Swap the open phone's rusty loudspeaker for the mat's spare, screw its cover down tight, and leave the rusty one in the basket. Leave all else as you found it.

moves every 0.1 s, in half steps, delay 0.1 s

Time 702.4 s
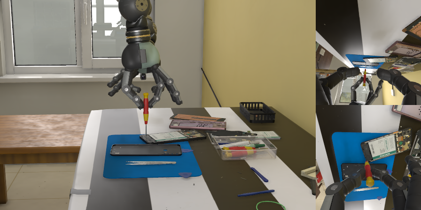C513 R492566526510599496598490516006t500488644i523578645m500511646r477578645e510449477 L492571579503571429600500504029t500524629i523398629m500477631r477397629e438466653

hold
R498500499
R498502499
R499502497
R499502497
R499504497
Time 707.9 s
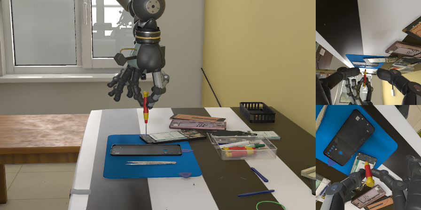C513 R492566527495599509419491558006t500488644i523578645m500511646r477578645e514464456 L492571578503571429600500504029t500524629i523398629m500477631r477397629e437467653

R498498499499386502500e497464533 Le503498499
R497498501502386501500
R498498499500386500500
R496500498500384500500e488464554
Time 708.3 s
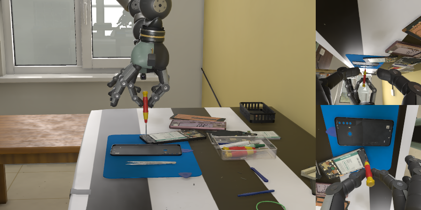C513 R492566527489599503403490477006t500488644i523578645m500511646r477578645e514457462 L492571579503571429600500504029t500524629i523398629m500477631r477397629e437466653

R498498499500384500500
R496498498500384500500
R496498498498386499500e484476548
R497498497498386499500e488490538 Le509496499
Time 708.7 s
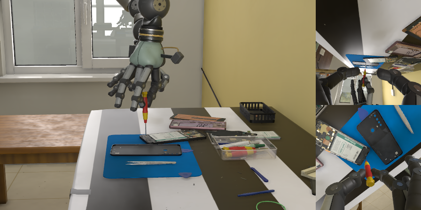C513 R492566527491599494455491411006t500488644i523578645m500511646r477578645e511448473 L492571579503571429600500504029t500524629i523398629m500477631r477397629e437467653

R497498497499386502500e492504525
R497498497499384502500e496510515
R497500497500386500500e498516510
R497498497500386500500e502516501
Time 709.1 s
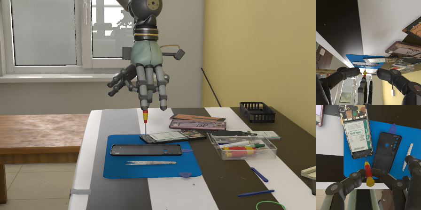C513 R492566526499599489538490408006t500488644i523578645m500511646r477578645e510448478 L492571579503571429600500504029t500524629i523398629m500477631r477397629e438466653

R497498497500384500500e502516496
R497498497500384500500e505518487
R500498496500384500500e506506485
R500498496499388502500
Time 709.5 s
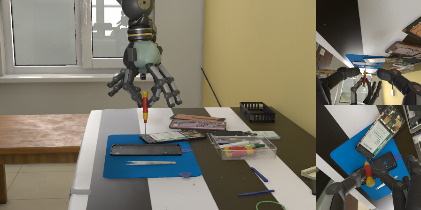C513 R492565526508599493595490469006t500488644i523578645m500511646r477578645e510451477 L492571579503571429600500504029t500524629i523398629m500477631r477397629e438466653

R500500496498422499500
R498500499500466500500
hold
R499498497
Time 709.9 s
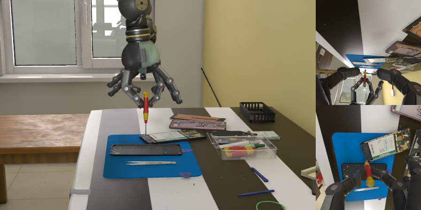C513 R492566526510599497598490516006t500488644i523578645m500511646r477578645e510448476 L492571579503571429600500504029t500524629i523398629m500477631r477397629e438465653

hold
R499500497
R501506498
R501508498
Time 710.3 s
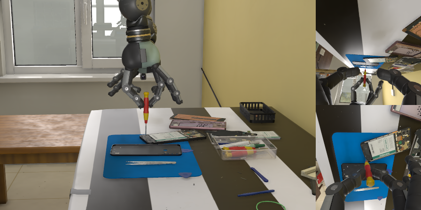C513 R492566526510599497598490515006t500488644i523578645m500511646r477578645e511448476 L492571578503571429600500504029t500524629i523398629m500477631r477397629e438465653

R499508497
R497506497m500470483
hold
hold
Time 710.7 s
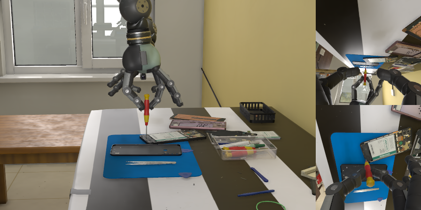C513 R492567526510599497598490515006t500488644i523578645m500511646r477578645e511449476 L492571579503571429600500504029t500524629i523398629m500477631r477397629e438465653

hold
R499496497
R499492497
hold
hold
